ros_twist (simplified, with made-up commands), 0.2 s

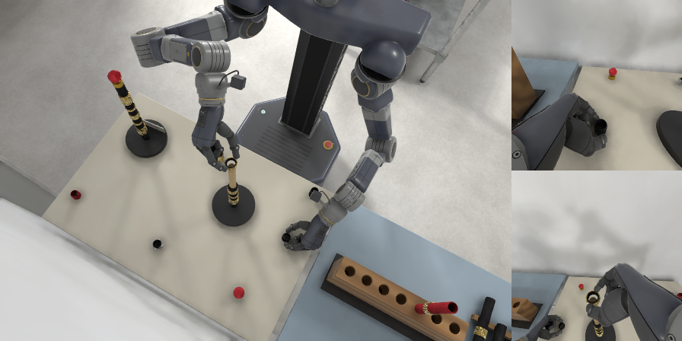R 534 2 370, 11 63 -76, 98 -18 0, 14, tips 16 27 124, 15 68 125, 7 44 67, -10 42 59, -21 41 54. L 544 213 19, 22 -60 -77, -94 -34 0, 15, tips 15 -26 124, 15 -69 125, 6 -44 74, -10 -40 66, -22 -39 60. Base. Camera 819 193 1202, -33 -14 -93, -49 87 4

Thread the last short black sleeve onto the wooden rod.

right_twist: {linear: {x: 0.001, y: 0.010, z: -0.018}, angular: {x: 0.00, y: 0.00, z: 0.00}}
right_gripper: {position: 0.000}
right_thumb: {thumb_x: 0.000, thumb_y: 0.000, thumb_z: 0.000}
right_index: {index_x: 0.000, index_y: 0.000, index_z: 0.000}
right_middle: {middle_x: 0.000, middle_y: 0.000, middle_z: 0.000}
right_ring: {ring_x: 0.000, ring_y: 0.000, ring_z: 0.000}
right_little: {little_x: 0.000, little_y: 0.000, little_z: 0.000}
left_twist: {linear: {x: 0.000, y: -0.003, z: -0.001}, angular: {x: -0.01, y: 0.02, z: -0.01}}
left_gripper: {position: 0.011}
left_thumb: {thumb_x: -0.001, thumb_y: -0.015, thumb_z: 0.002}
left_index: {index_x: -0.001, index_y: 0.014, index_z: 0.002}
left_middle: {middle_x: 0.000, middle_y: 0.000, middle_z: 0.000}
left_ring: {ring_x: 0.000, ring_y: 0.000, ring_z: 0.000}
left_little: {little_x: 0.000, little_y: 0.000, little_z: 0.000}
cmd_vel: {linear: {x: 0.000, y: 0.000}, angular: {z: 0.00}}
